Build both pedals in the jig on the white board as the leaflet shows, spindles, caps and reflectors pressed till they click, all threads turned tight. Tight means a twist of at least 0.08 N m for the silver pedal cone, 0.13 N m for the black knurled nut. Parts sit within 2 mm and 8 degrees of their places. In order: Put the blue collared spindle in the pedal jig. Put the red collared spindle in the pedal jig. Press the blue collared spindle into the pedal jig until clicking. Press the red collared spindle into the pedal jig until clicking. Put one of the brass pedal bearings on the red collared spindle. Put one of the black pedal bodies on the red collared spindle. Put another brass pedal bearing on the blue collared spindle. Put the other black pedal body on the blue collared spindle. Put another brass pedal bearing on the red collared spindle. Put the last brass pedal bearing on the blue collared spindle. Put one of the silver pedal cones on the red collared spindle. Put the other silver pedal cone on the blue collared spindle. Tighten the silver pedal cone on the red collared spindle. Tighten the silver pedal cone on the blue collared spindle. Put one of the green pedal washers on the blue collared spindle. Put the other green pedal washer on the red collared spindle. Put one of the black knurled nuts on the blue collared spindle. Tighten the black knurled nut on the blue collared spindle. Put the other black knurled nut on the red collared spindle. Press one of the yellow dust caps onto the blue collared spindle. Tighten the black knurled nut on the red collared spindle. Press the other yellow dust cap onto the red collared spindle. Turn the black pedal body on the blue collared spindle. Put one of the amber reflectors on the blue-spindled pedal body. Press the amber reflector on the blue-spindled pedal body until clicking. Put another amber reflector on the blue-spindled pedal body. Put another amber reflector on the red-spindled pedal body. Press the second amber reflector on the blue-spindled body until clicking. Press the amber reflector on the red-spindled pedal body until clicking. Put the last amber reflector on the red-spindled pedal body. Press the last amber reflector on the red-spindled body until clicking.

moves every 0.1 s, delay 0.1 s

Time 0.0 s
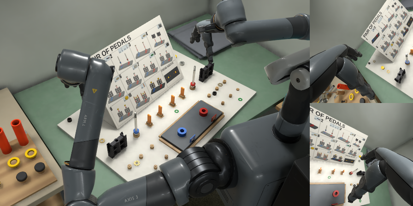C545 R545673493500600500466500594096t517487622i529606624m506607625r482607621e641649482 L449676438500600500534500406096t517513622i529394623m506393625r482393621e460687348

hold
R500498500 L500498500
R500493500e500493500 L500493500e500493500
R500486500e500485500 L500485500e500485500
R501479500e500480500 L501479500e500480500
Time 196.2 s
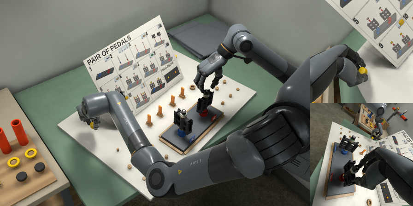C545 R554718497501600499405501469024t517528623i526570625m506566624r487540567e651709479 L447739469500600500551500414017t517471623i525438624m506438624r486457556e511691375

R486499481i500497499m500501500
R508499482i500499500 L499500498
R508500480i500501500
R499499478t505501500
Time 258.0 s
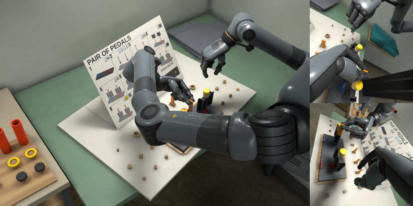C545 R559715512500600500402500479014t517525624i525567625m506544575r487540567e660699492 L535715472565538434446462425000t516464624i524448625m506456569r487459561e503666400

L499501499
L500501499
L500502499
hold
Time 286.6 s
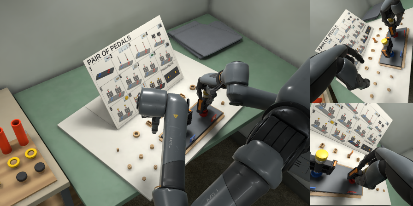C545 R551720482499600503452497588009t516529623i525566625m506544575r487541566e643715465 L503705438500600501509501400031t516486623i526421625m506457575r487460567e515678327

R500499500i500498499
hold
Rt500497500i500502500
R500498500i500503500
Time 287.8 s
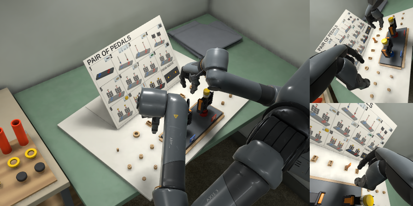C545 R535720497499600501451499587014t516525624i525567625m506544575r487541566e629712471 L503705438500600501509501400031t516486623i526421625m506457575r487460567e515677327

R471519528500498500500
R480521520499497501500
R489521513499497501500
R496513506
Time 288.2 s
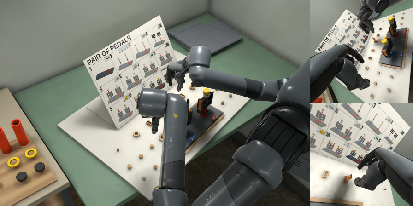C545 R524728508500600499447501585014t516525624i525567625m506544575r487541566e622709476 L503705438500600501509501400031t516486623i526421625m506457575r487460567e515677327

R499504502
R500501500
hold
hold
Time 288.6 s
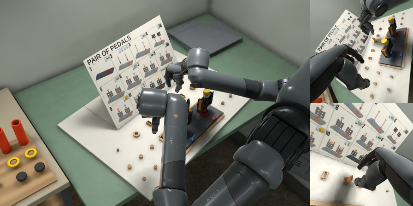C545 R523730509499600499447500585014t516525624i525567625m506544575r487541566e622709476 L503705438500600501509501400031t516486623i526421625m506457575r487460567e515677327

hold
R501509499
R501518499501500499500
R500521499
R500519500
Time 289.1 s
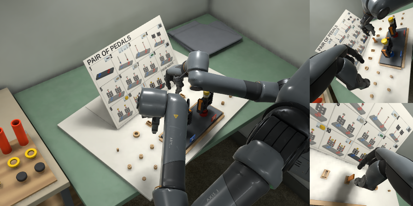C545 R524734509500600500447500585014t516525624i525567625m506544575r487541566e623710476 L503705438500600501509501400031t516486623i526421625m506457575r487460567e515677327

R500516500e504500501
R500512500
R500506500
hold
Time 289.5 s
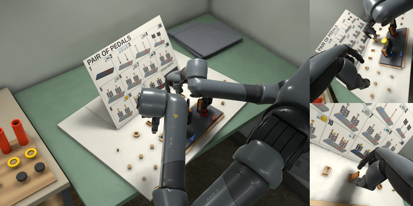C545 R524741509500600500447500585014t516525624i525567625m506544575r487541566e624710475 L503705438500600501509501400031t516486623i526421625m506457575r487460567e515677327

hold
Rt501504500i500498500
Rt501506500i500496500
Rt500505500
Rt500504500i500496500
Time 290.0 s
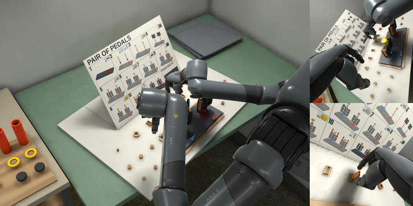C545 R524741509500600500447500585010t517529624i525565625m506544575r487541566e625710475 L503705438500600501509501400031t516486623i526421625m506457575r487460567e515677327

Rt500504500i500496500
Rt500504500i500496500
Rt500499500i500499500
Rt501503499i500496499
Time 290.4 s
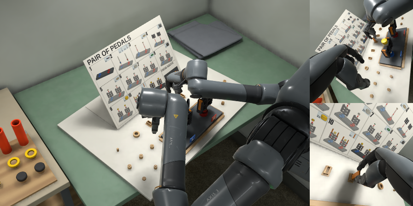C545 R524741509500600500447500585004t517533624i525562625m506544575r487541566e625710475 L503705438500600501509501400031t516486623i526421625m506457575r487460567e515677327

Rt501508497i499492497m500500497r500500497
Ri500493498
Rt501508498i500493498m500500497r500500497
R501496499m500500497r500500497
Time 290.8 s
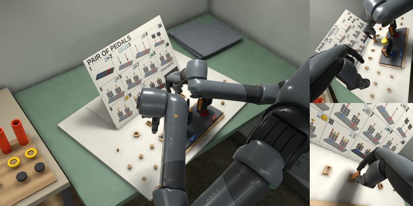C545 R523741509500600500447500585002t516533623i525560625m506544572r487541564e625710475 L503705438500600501509501400031t516486623i526421625m506457575r487460567e515677327

R501492499m500500497
R500487500m500500497r500500497
R500482500
R500476500m500500497r500501497
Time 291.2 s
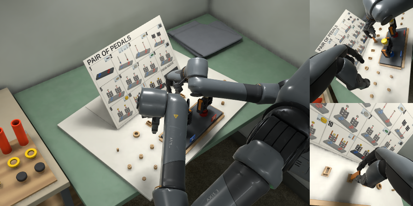C545 R524738508500600500447500585002t516534623i525560625m506544569r487541561e624710476 L503705438500600501509501400031t516486623i526421625m506457575r487460567e515677327

R500474500
R500482500
Rm500500497r500501498
hold
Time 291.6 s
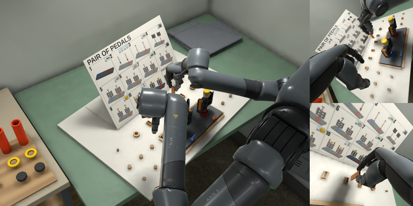C545 R524729508500600500447500585002t516534623i525561625m506544566r487542558e622709476 L503705438500600501509501400031t516486623i526421625m506457575r487460567e515677327

hold
R509486506500501501500
R520472510500502502500
R532467504501502502500
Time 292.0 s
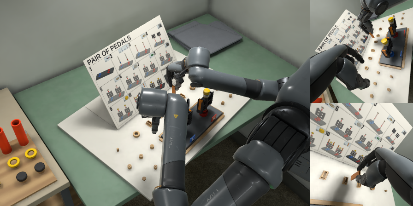C545 R525726509500600500447500585002t516534623i525561625m506544563r486542556e623709477 L503705438500600501509501400031t516486623i526421625m506457575r487460567e515677327

R541469494e525505500
R546474486501501500500
R546479481500501500500
R545482479500501500500
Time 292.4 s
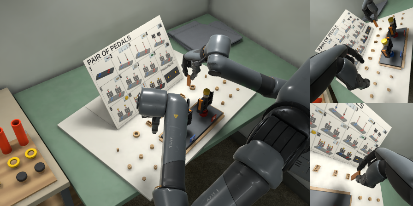C545 R541713508497600502449497586002t516534623i525561625m506544563r486542556e633711476 L503705438500600501509501400031t516486623i526421625m506457575r487460567e515677327

R542485479500501500500
R531496484
R519506490500501500500
R508507496
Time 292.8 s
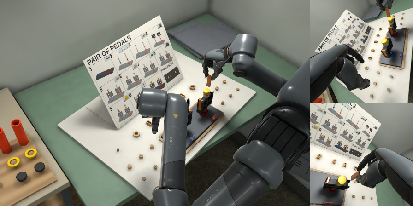C545 R558708499496600502450496587002t516534623i525561625m506544563r486542556e645713470 L503705438500600501509501400031t516486623i526421625m506457575r487460567e515677327

R502503499
R499501500500500499500
hold
Rt502507498i499492497m500501500
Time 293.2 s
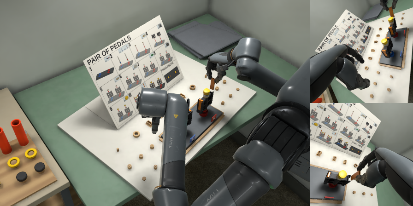C545 R560710498496600503451496587002t516534623i525561625m506544563r486542556e648713469 L503705438500600501509501400031t516486623i526421625m506457575r487460567e515677327

R499501499500498500500
R499502499500496500500
R499503500
R500504500
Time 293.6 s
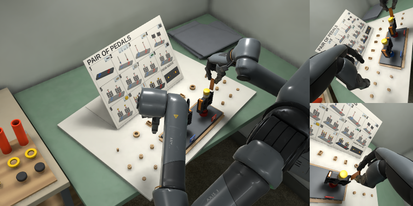C545 R560710498497600502448496585003t516533623i525560625m506545563r486542556e648713469 L503705438500600501509501400031t516486623i526421625m506457575r487460567e515677327

R500504500
R500503499
R499503498
R498503498
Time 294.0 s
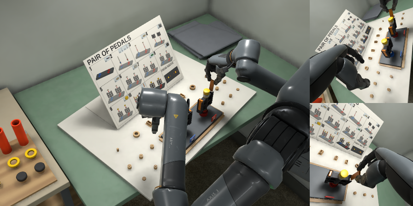C545 R559712498497600502448496585003t516533623i525560624m506545563r486542556e649713469 L503705438500600501509501400031t516486623i526421625m506457575r487460567e515677327

R499502499
R500502500
R500504500e503499503
R500505500
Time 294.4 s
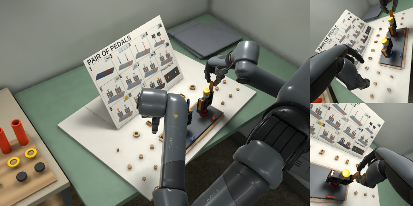C545 R559713497497600502448496585003t516533623i525560624m506545563r486542556e650713468 L503705438500600501509501400031t516486623i526421625m506457575r487460567e515677327

R501508501500501500500
R502511500
R501513500500502500500
R500514500500502500500
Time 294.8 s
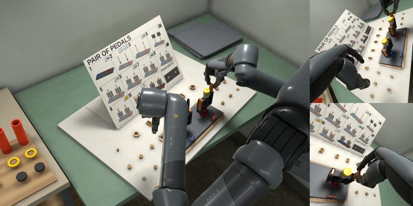C545 R559716497497600502448496586003t516533623i525560624m506545563r486542556e652713468 L503705438500600501509501400031t516486623i526421625m506457575r487460567e515677327

R500513499500502500500
R500509499
hold
hold
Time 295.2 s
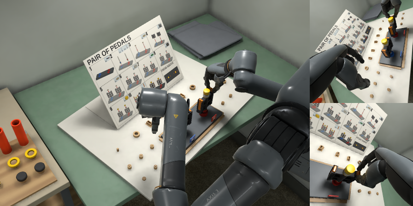C545 R559721497497600503451496587003t516533623i525560624m506545563r486542556e654713467 L503705438500600501509501400031t516486623i526421625m506457575r487460567e515677327

Rt503507499
hold
Rt502506499i499494499
Rt501502499i500498499
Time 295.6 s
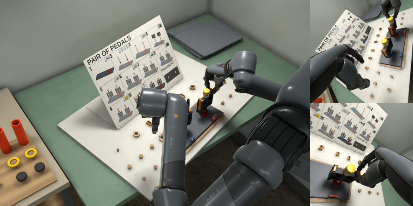C545 R559722497497600503451496587003t517533624i525560624m506545563r486542556e654713466 L503705438500600501509501400031t516486623i526421625m506457575r487460567e515677327

R500499500t500500499i500501500
Rt500499500
R500498500t500498500i500502500
R500497500t500498500
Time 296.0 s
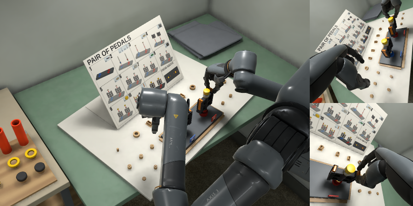C545 R559721497497600503451496587005t516532623i525562625m506545563r486542556e654713467 L503705438500600501509501400031t516486623i526421625m506457575r487460567e515677327

R501495500
R504494497t500498500m500499504r500499503
R507494494i500501500m500500506r500499505
R508497493m500500506r500500506
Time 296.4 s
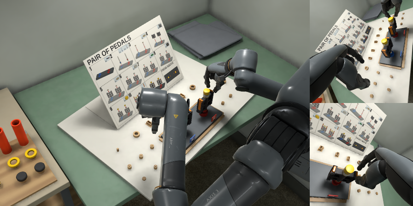C545 R560720497497600503451496587007t516530623i525563625m506545564r487542557e654713466 L503705438500600501509501400031t516486623i526421625m506457575r487460567e515677327

R506501494m500500506r500499506
R503504497m500499505r500499505
R501507499m500499504
R500508500
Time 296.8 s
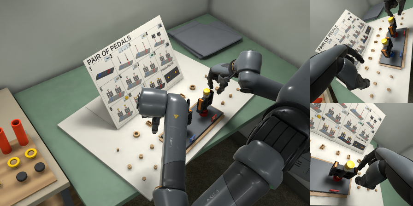C545 R562720494497600503451496587008t516529623i525564625m506544572r487541565e656713465 L503705438500600501509501400031t516486623i526421625m506457575r487460567e515677327

R500508500r500500501
R500509499
R500511499i500501501
R500511500i500502501
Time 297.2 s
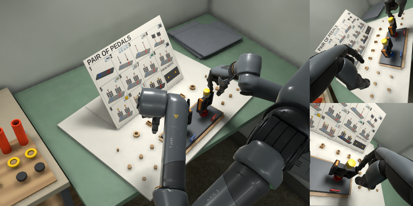C545 R562722495496600504451495587008t516529623i525563624m506544574r487541566e658713464 L504704438500600501509501400031t516486623i526421625m506457575r487460567e515677327

R500510499
R500506499i500503501
R500501499i500504501
R500497500i500503501
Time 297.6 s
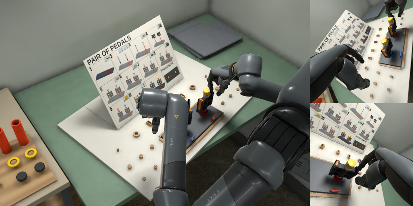C545 R563722495495600504451494587008t516529623i525563624m506544574r487541567e658713464 L504705438500600501509501400031t516486623i526421625m506457575r487460567e515678327

R500495500i500503501
Ri500501500
R500498500i500499500
hold
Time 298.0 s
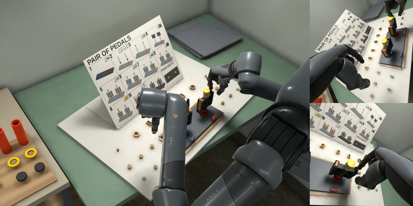C545 R563720494497600503451496587009t516529623i525566625m506544574r487541567e657713464 L503705438500600501509501400031t516486623i526421625m506457575r487460567e515678327

hold
R500498500t500497500i500502500
R500495501500499500500t501491500i501508500
R503492505500494500500t500486500i501513500e505496508
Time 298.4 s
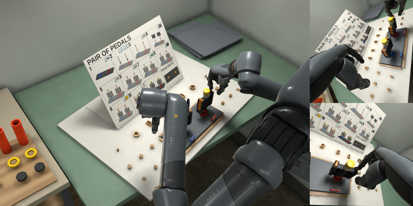C545 R563720494497600503451496587010t516528623i525565625m506544574r487541567e656713465 L503705438500600501509501400031t516486623i526421625m506457575r487460567e515677327

R506491510500489500500t500488500i501511500e512494512
R508492513500485500500e516492512
R508493515500483499500
R508492516500482499500
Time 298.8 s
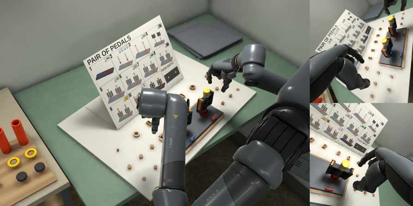C545 R564716498497600502439496579029t516515624i526578625m506544574r487541567e660711469 L503705438500600501509501400031t516486623i526421625m506457575r487460567e515677327

R508492515499482500500
R509493515499482500500
R509493516500482499500
R508492516500482499500
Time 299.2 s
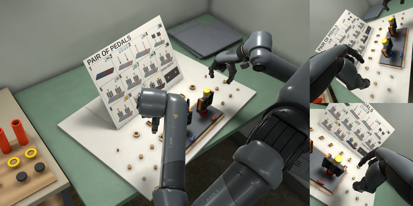C545 R568713504498600500419498559031t516514623i526579625m506544574r487541567e667707473 L503705438500600501509501400031t516486623i526421625m506457575r487460567e515677327

R508492516500482500500
R508493516500482500500e505492510
R508493515500482499500
R508492515500482499500
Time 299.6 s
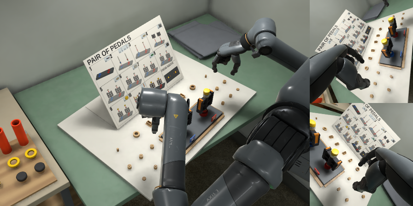C545 R572710511499600500406499535031t516514623i526579625m506544574r487541567e671703479 L503705438500600501509501400031t516486623i526421625m506457575r487460567e515677327

R508492516500482499500
R508493516499482499500
R507493514499484500500
R504495509500490500500
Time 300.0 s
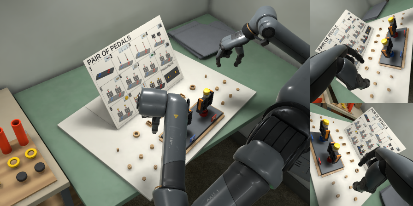C545 R575707518500600500400500508031t516514623i526579625m506544574r487541567e671699485 L503705438500600501509501400031t516486623i526421625m506457575r487460567e515677327

hold
hold
R500500499500500500500
hold
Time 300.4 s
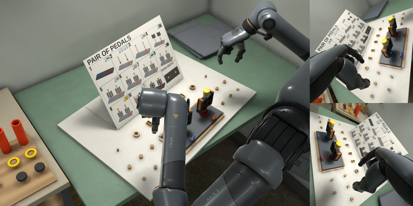C545 R576705520500600500400500499031t516514623i526579625m506544574r487541567e671697488 L503705438500600501509501400031t516486623i526421625m506457575r487460567e515677327

hold
hold
hold
hold
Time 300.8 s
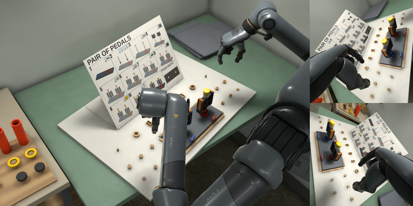C545 R576705520500600500400500499031t516514623i526579625m506544574r487541567e671697487 L503705438500600501509501400031t516486623i526421625m506457575r487460567e515677327

hold
hold
hold
hold
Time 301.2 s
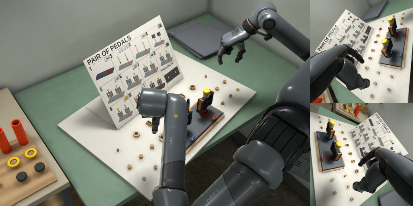C545 R576705520500600500400500499031t516514623i526579625m506544574r487541567e671697487 L503705438500600501509501400031t516486623i526421625m506457575r487460567e515677327

done
